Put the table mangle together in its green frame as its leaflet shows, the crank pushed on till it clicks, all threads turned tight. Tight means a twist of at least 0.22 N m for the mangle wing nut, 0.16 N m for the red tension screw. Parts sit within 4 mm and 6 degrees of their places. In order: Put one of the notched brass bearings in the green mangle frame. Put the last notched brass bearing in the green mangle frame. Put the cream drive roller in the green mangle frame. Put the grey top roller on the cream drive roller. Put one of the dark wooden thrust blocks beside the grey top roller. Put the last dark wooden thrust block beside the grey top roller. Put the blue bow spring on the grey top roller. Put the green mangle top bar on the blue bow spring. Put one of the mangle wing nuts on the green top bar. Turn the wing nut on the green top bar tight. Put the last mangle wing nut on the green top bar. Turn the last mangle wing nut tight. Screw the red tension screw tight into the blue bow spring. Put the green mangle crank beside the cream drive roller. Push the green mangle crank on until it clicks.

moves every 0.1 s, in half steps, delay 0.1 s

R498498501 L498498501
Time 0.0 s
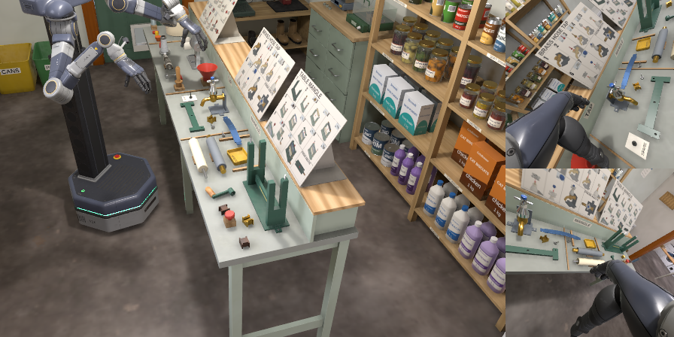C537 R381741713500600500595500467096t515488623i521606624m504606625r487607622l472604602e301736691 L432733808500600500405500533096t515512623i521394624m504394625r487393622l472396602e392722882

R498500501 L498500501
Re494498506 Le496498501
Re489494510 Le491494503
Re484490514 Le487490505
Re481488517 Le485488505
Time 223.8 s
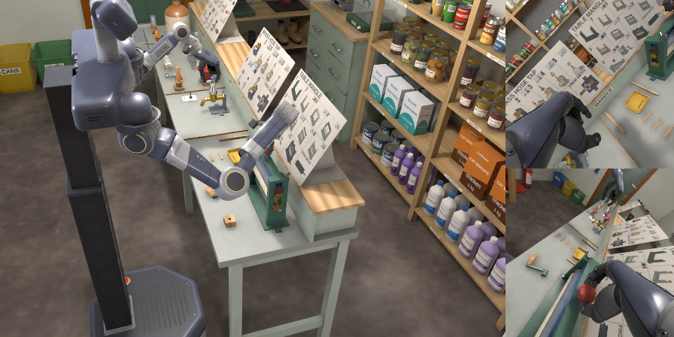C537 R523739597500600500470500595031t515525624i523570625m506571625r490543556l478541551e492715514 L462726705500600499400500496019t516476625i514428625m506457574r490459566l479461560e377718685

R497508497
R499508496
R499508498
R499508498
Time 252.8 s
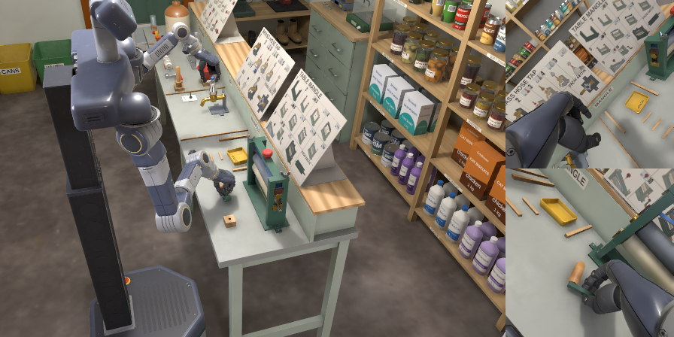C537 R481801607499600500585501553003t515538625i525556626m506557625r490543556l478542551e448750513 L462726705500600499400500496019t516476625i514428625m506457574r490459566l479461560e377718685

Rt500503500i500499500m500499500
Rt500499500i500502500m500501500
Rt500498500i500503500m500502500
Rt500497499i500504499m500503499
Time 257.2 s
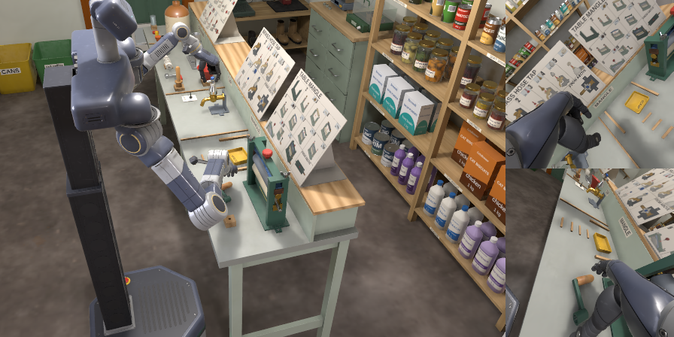C537 R480791606500600499510501599096t515480619i521612621m504614621r487614618l472611597e478729503 L462726705500600499400500496019t516476625i514428625m506457574r490459566l479461560e377718685

R499502498502448499500t500497499i500502499m500501500
R499500498502456499500t500501500
R499498498503468501500
R497498499501478502500
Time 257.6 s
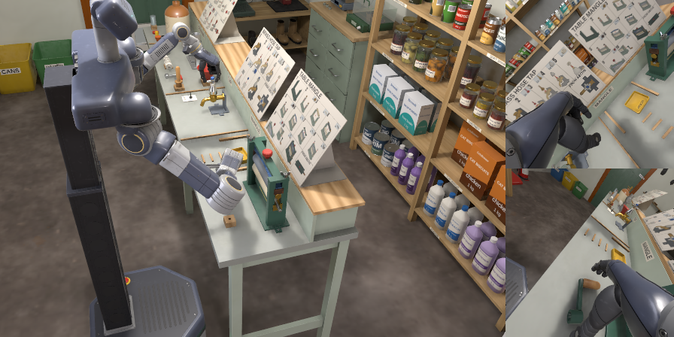C537 R480792606500600499471501596096t515480619i521612620m504614622r487614618l472611597e489718508 L462726705500600499400500496019t516476625i514428625m506457574r490459566l479461560e377718685

hold
hold
hold
R501512497502492499500
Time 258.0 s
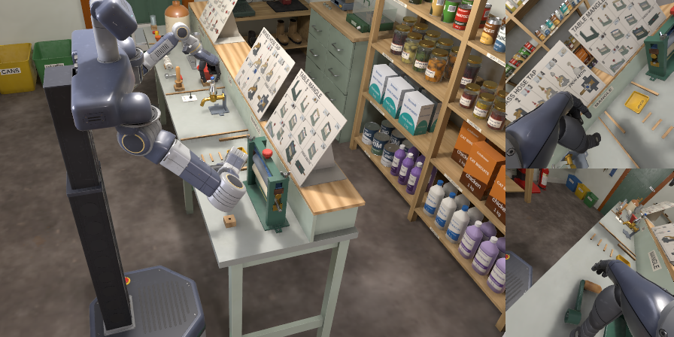C537 R480792606499600500462500592096t515481619i521612620m504614622r487614618l472611597e489718509 L462726705500600499400500496019t516476625i514428625m506457574r490459566l479461560e377718685

R501526497502486499500
R501536497502490499500
R501536497
R499530498499498498500
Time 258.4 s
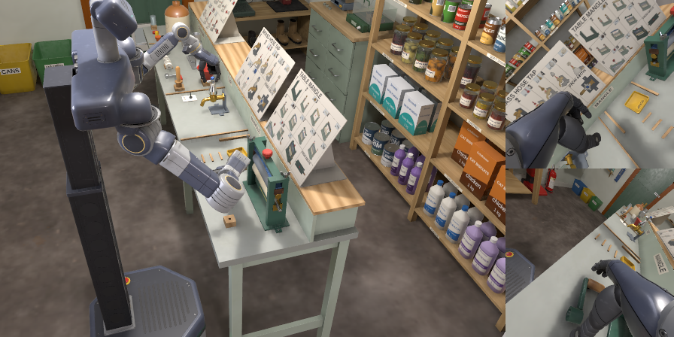C537 R481797606500600500456499590096t515481619i521612620m504614622r487614618l472611597e487721511 L462726705500600499400500496019t516476625i514428625m506457574r490459566l479461560e377718685

R497522499e499506509
R497512497e501502504
Re501500502
hold
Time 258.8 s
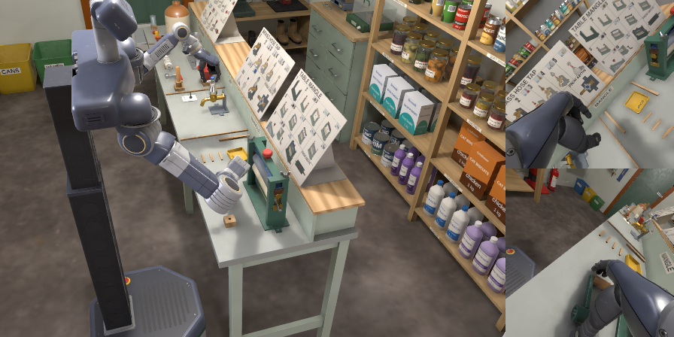C537 R480802606500600500455500589096t515481619i521612620m504614622r487614618l472611597e486723512 L462726705500600499400500496019t516476625i514428625m506457574r490459566l479461560e377718685

Rt500503502i500497502m500495503r500496502l500492506
Rt500510505i500490505m500487504r500488504l500486508
Rt500510505i500489505m500487503
Rt500510503i500488503m500488501r500491502
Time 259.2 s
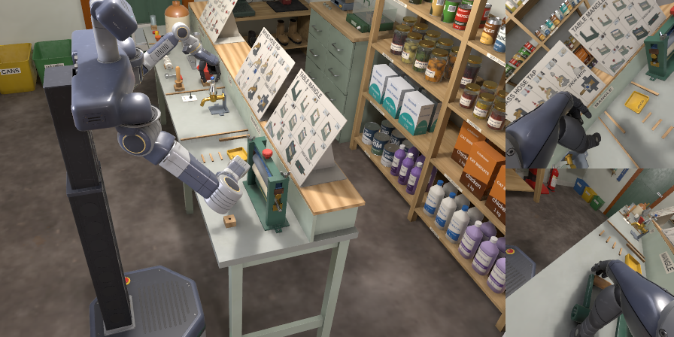C537 R480802606501600500455500589096t515484621i521609622m504609624r487609620l472604603e486723512 L462726705500600499400500496019t516476625i514428625m506457574r490459566l479461560e377718685

Ri500492501m500494500r500507498l500499501
Rt500510503i500494502m500497501r500497501l500499501
Rt500525504i500489503m500493501r500494501
Rt500537503i499482502m500489501r500492502
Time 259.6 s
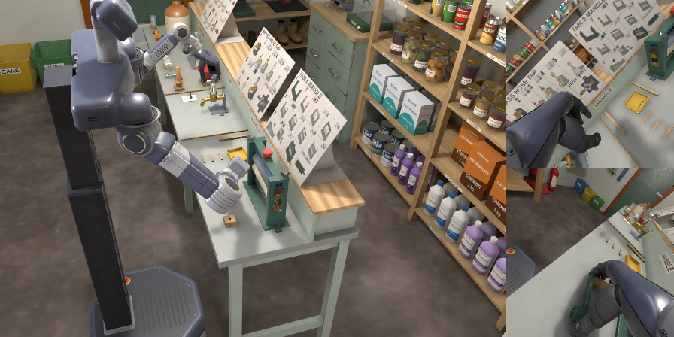C537 R480802606501600500455500589095t515489623i521597626m504602625r487607620l472598606e486723512 L462726705500600499400500496019t516476625i514428625m506457574r490459566l479461560e377718685

R499500498r500494501
Rt500539503i499481500m501485500l501497501
Rr501494501
hold
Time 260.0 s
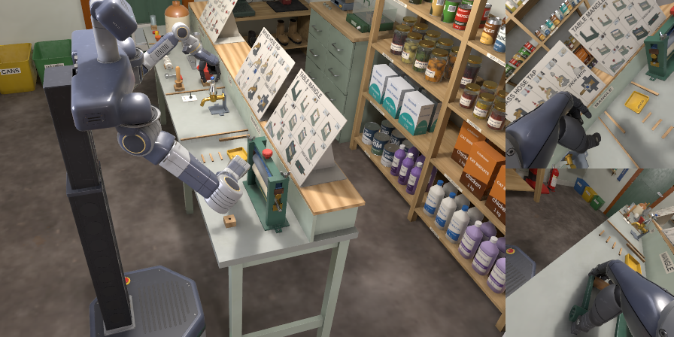C537 R481802606501600500455500589092t515491624i521595626m503601625r487603621l472596607e487723512 L462726705500600499400500496019t516476625i514428625m506457574r490459566l479461560e377718685

Rr501494501
R499496496
R497474497503502501500
R495448493502508499500
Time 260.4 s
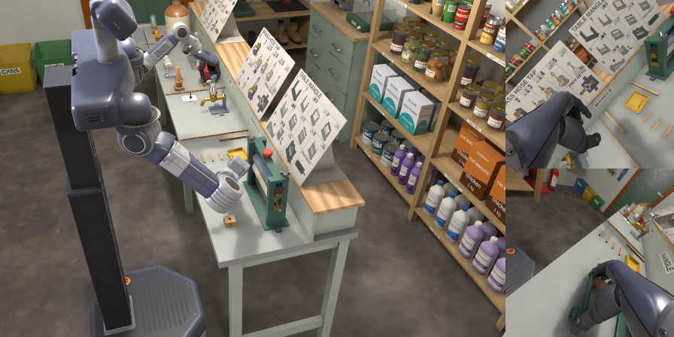C537 R481802606501600500455501589091t515491624i521595626m504601625r487603621l473594607e487723512 L462726705500600499400500496019t516476625i514428625m506457574r490459566l479461560e377718685

R488430477504522492500t498538502i500482501
R475424460506538487500
R473424452510546486500
R475428454512548485500
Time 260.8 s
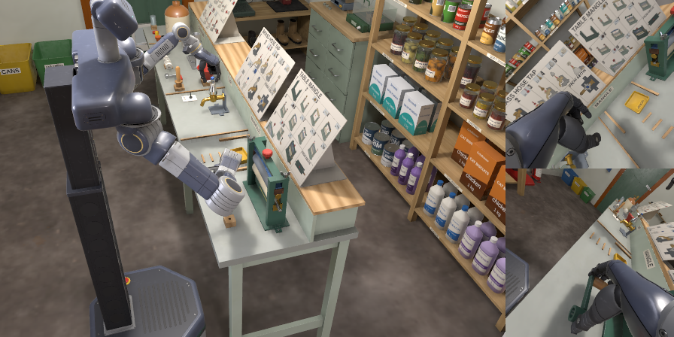C537 R478788602506600502470500595091t515491624i521595626m504601625r487602621l473594607e488717501 L462726705500600499400500496019t516476625i514428625m506457574r490459566l479461560e377718685

R480428454512550485500
R487422451516554484500
R496418446517558483500
R504420446519560483500
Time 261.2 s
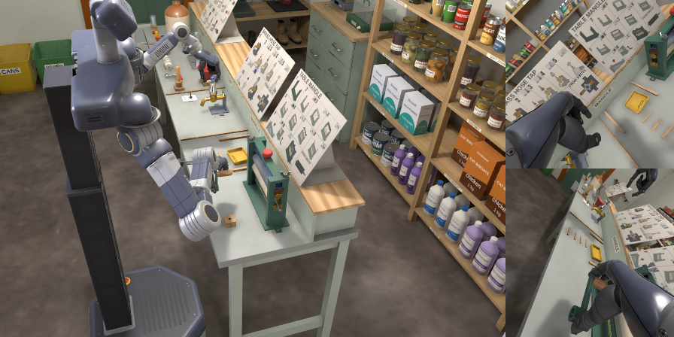C537 R475772591519598508508491599091t515491624i521595626m504601625r487603621l473594607e468727484 L462726705500600499400500496019t516476625i514428625m506457574r490459566l479461560e377718685

R511426445522558484500
R518432447524558485500e419508469
R524438447527556486500e456488471
R531446449530556488500e514468472
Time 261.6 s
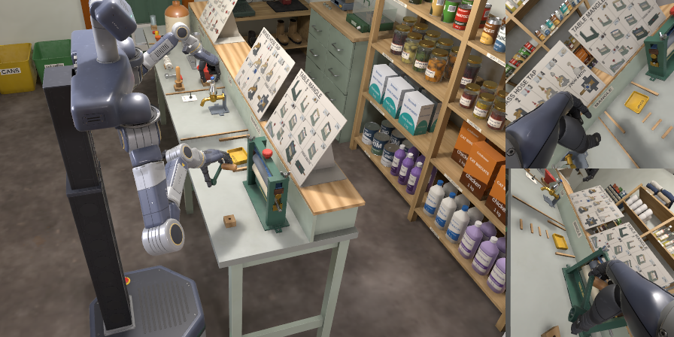C537 R478754580536593513548471583091t515491624i521595626m504601625r487603621l473594607e445732475 L462726705500600499400500496019t516476625i514428625m506457574r490459566l479461560e377718685

R539456448531554487500e568452483
R547464452534552488500e583454494
R556470453536552487500e558468503
R569482450538552487500e512488498
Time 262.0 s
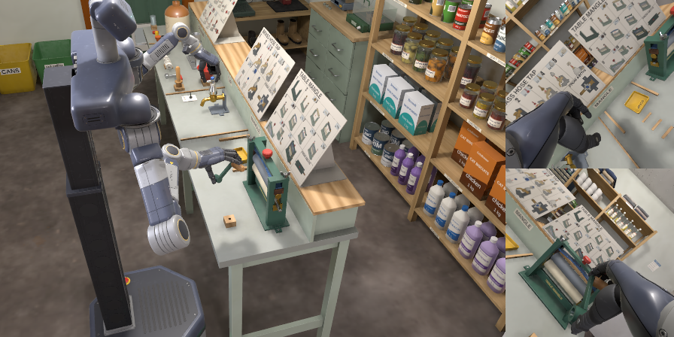C537 R486743570550585518571449547091t515491624i521595626m504601625r487603621l473594607e455723470 L462726705500600499400500496019t516476625i514428625m506457574r490459566l479461560e377718685

R582498450533544491500e479498488
R597520451520526495500
R609540455509512497500e477484476
R610558464t498537502r501493501e488494489
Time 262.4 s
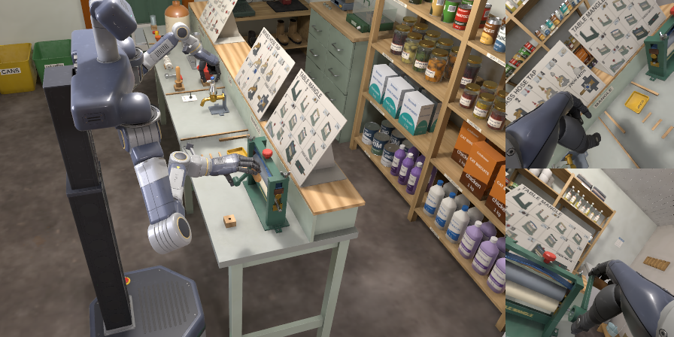C537 R505742560561577520577437511091t515491624i521595626m504601625r487603621l473594607e453719467 L462726705500600499400500496019t516476625i514428625m506457574r490459566l479461560e377718685

R605572472e506500504
R596582479e518508515
R586584485e521520524
R573578489e521524529
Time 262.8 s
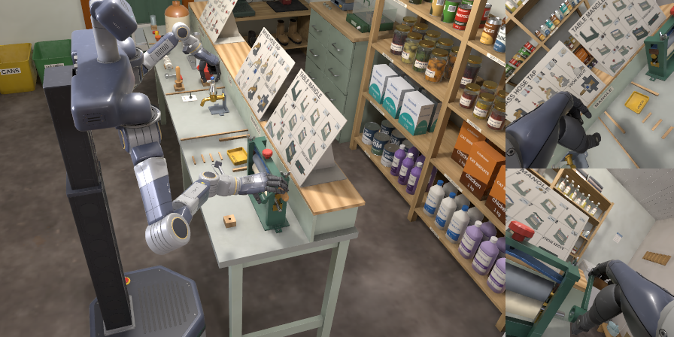C537 R528757553561576520577436508091t515491624i521595626m504600625r488602621l473594607e453719467 L462726705500600499400500496019t516476625i514428625m506457574r490459566l479461560e377718685

R557564493e519522529
R540546494e514518523
R524530496e512512515
hold
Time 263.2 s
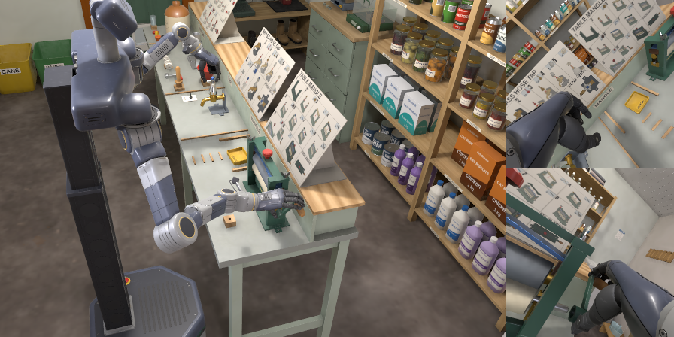C537 R542771552561576520577436508091t515491624i521595626m504600625r488602621l473594607e457724472 L462726705500600499400500496019t516476625i514428625m506457574r490459566l479461560e377718685

R501502497
hold
hold
R498494505495500498500
R498488511490498497500
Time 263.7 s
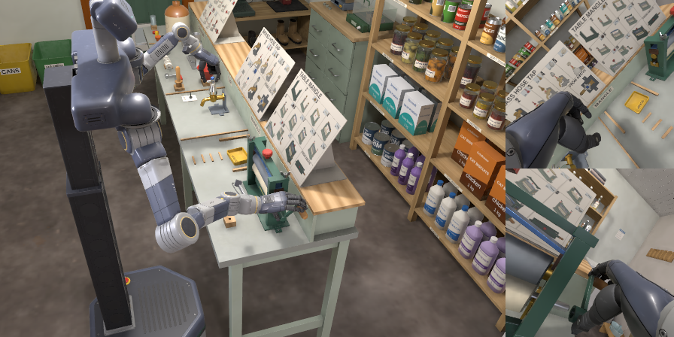C537 R543773551561576520577436508091t515491624i521595626m504600625r488602621l473594607e458724473 L462726705500600499400500496019t516476625i514428625m506457574r490459566l479461560e377718685

hold
R499496503
hold
hold
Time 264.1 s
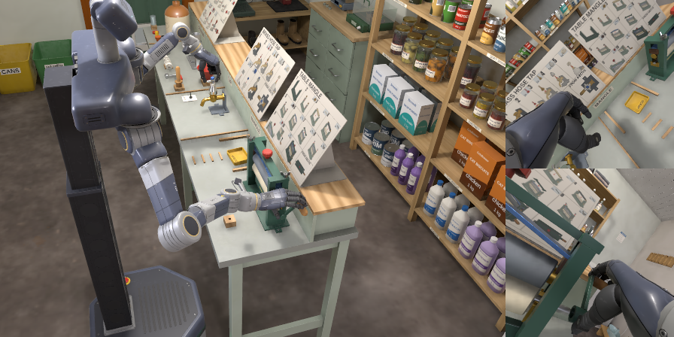C537 R543772553562576517576436512091t515491624i521595626m504600625r488602621l473594607e459724474 L462726705500600499400500496019t516476625i514428625m506457574r490459566l479461560e377718685

hold
R498500501500498500500
R498502505502496499500t499536503r500493501
R496502508
R494500508
R495498510
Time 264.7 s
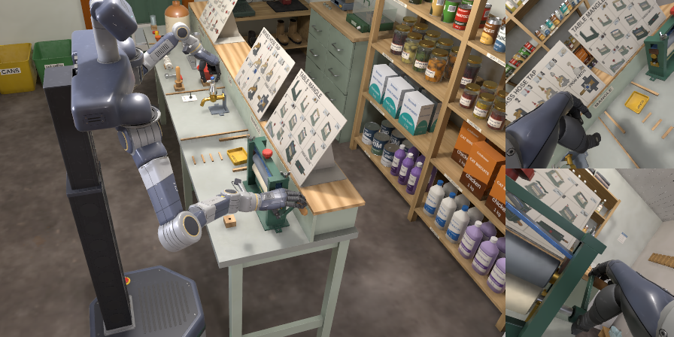C537 R543772554562576519575436513091t515491624i521594626m504600625r487602621l473594607e459724474 L462726705500600499400500496019t516476625i514428625m506457574r490459566l479461560e377718685

R495498510
R493498511
R492498513
R493500515t504536503
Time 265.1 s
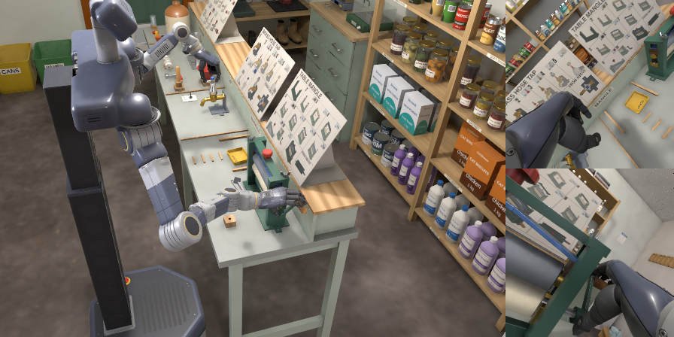C537 R542772556562576518575435513091t512491624i521594626m504600625r487603621l473594607e460725475 L462726705500600499400500496019t516476625i514428625m506457574r490459566l479461560e377718685

R491500516
R490500514t509536504i499484501r500492502
R497498499500500500500
R502500489
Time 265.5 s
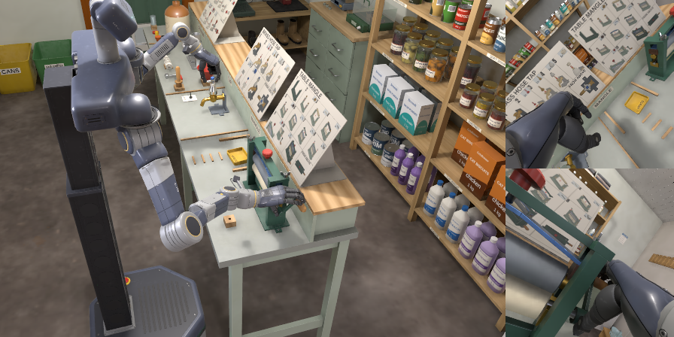C537 R542772558562576519575435513091t514491624i521594626m504600625r487602621l473594607e460726476 L462726705500600500400500496019t516476625i514428625m506457574r490459566l479461560e377718685

R502500493
Rt498537503m501488500r500496501
hold
Rt496537503i499483501r501496501
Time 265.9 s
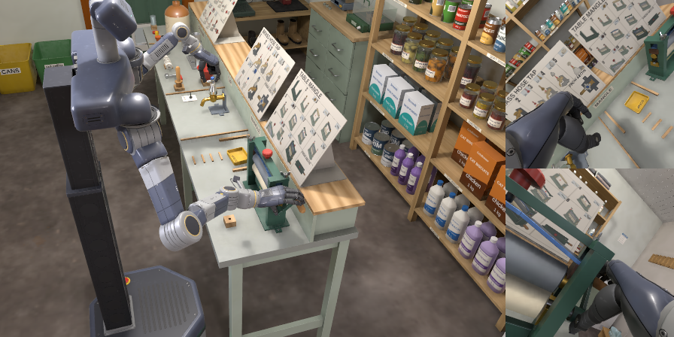C537 R542772557562576518575436513091t519491624i521594626m504599625r487601622l473594607e460726476 L462726705500600499400500496019t516476625i514428625m506457574r490459566l479461560e377718685

R499500498500500500500t495531503i499486500m501489500r501497500
Rt494523503i499490500m501492500r501498500
R501500496t496513503i500494501m501495501r500499500
Rt500504501i500498501m500498500
R501498496t501500500i500500501m500499500r500500501
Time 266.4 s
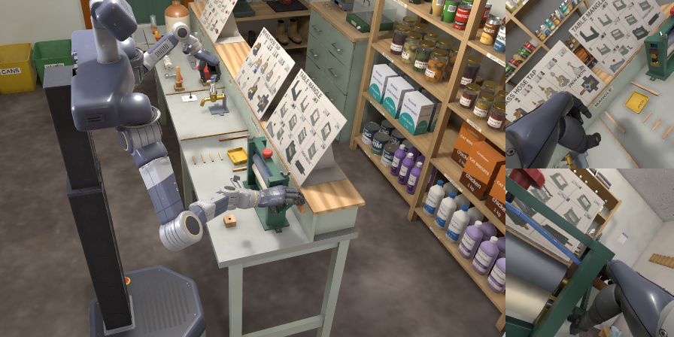C537 R542772557562576518576436513093t517490624i521595626m504600626r487601622l473594607e460726476 L462726705500600499400500496019t516476625i514428625m506457574r490459566l479461560e377718685

Rt501499500i500501500m500501500r500501500l500502500
R501498497
Rt499500500i500502500m500503500r500503500l500503499
Rt499499499i500504500m500504500r500503500l500503498
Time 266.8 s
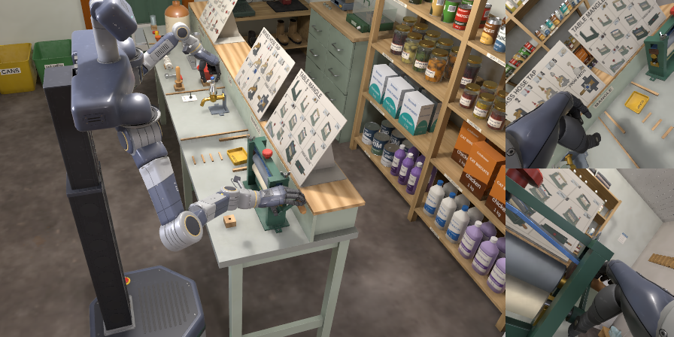C537 R542772557562576518576436513096t519487623i521596626m504601626r487602622l473595607e460726475 L462726705500600499400500496019t516476625i514428625m506457574r490459566l479461560e377718685

Rt500499499
Rt499498498i500506498m500504499r500503499l500505497
Rt498498499i500506498m500503499l500507496
Ri500507497m500504499r500504499l499509495
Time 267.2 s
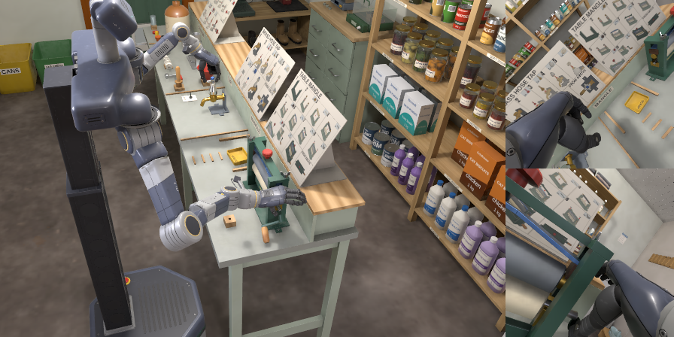C537 R542772557562576518575436513096t518485621i521601626m504606625r487606621l473596606e460726475 L462726705500600499400500496019t516476625i514428625m506457574r490459566l479461560e377718685

Rt500500501
Rt500499500i500507497m500503499r501503498l498510494
Rt499500500l498510494
Rt498500499
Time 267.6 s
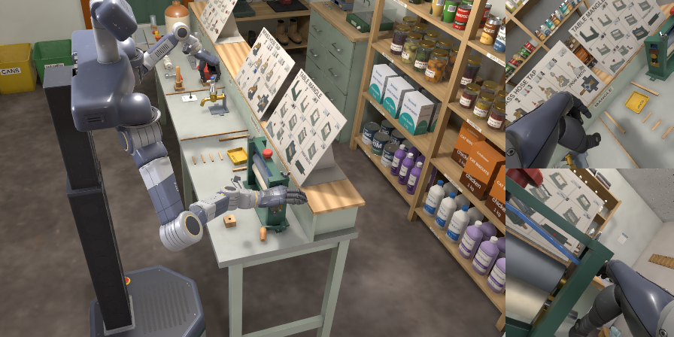C537 R542772557562576518575436513096t517483621i521604625m504609624r487610620l473604602e460726475 L462726705500600499400500496019t516476625i514428625m506457574r490459566l479461560e377718685

Rm500501499r500501500l499503498
Rt499500500
Rt500499500l501499501
Rt500499500
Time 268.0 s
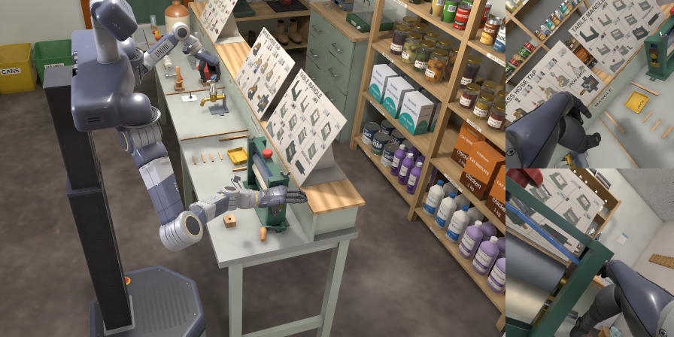C537 R542772557562576518575436513096t515484621i521605624m504611623r488611619l471609599e460726475 L462726705500600499400500496019t516476625i514428625m506457574r490459566l479461560e377718685

Rt500500499
hold
hold
Rl499501499
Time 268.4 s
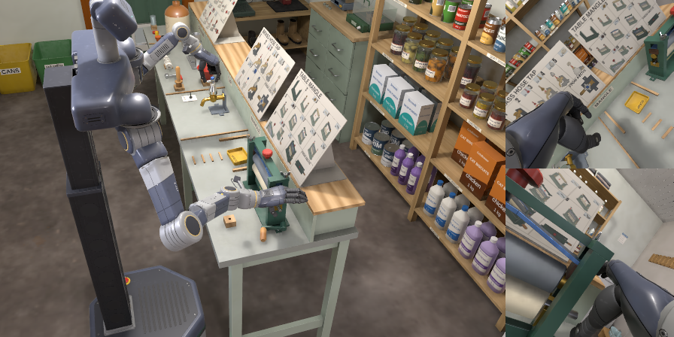C537 R542772557562576518575436513096t515484620i521606624m504611623r488611620l472608600e460726475 L462726705500600499400500496019t516476625i514428625m506457574r490459566l479461560e377718685

hold
hold
R493488481l499503498
R489478463
R490476459
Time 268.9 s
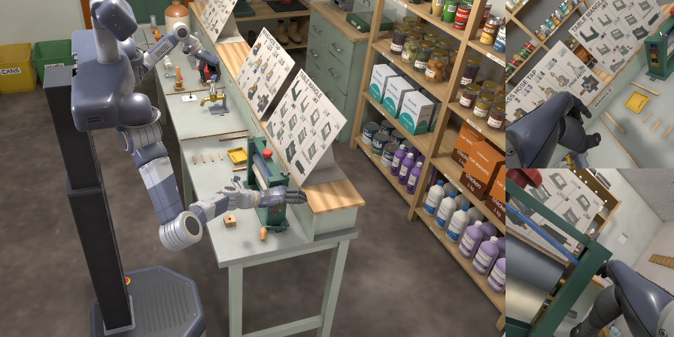C537 R542771556562576518575436513096t515484620i521606624m504611623r488611620l472606601e459725474 L462726705500600499400500496019t516476625i514428625m506457574r490459566l479461560e377718685

R491482467
R494490483l500501499
hold
R499500498
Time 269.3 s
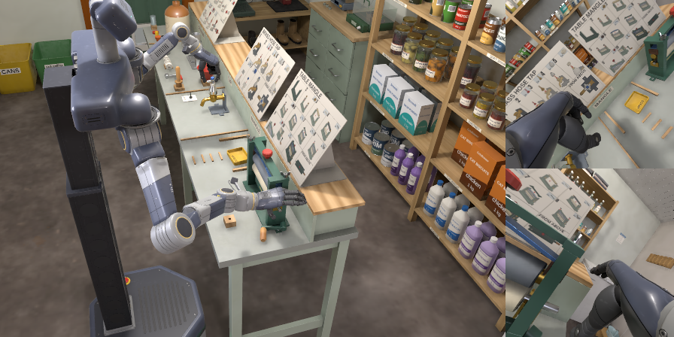C537 R540767549562576518575436513096t515484620i521606624m504611623r488611620l472608600e456721469 L462726705500600499400500496019t516476625i514428625m506457574r490459566l479461560e377718685

Rl499503498
hold
hold
Rl500501499
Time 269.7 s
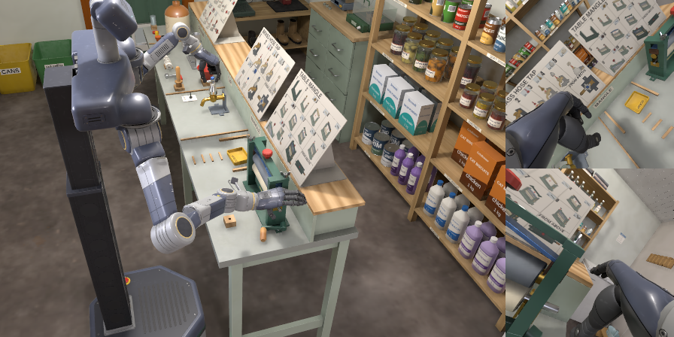C537 R540767549562576518575436513096t515484620i521606624m504611623r488611620l472608600e455721469 L462726705500600499400500496019t516476625i514428625m506457574r490459566l479461560e377718685

hold
R497498499
Rl499503498
hold
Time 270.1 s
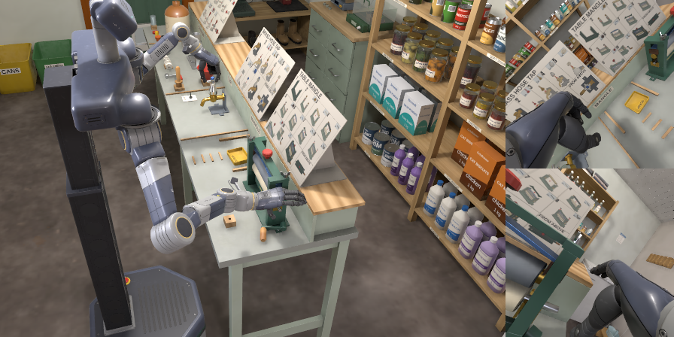C537 R540767549562576518575436513096t515484620i521606624m504611623r488611620l472606601e455721469 L462726705500600499400500496019t516476625i514428625m506457574r490459566l479461560e377718685

hold
Rt505503502i501506497
Rt532522504i502517492m500507499r499503499l500501499
Rt557554492i504528483m500522494r498512495l498503498
